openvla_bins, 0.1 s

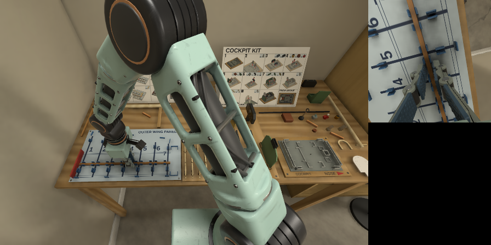R -219 161 704, 0 62 79, 2 79 -62, 15. Base. Head -1 52. Camera 1536, 0 -62 -78

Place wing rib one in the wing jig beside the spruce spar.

128 125 125 128 128 128 28 128 128 128 128 128
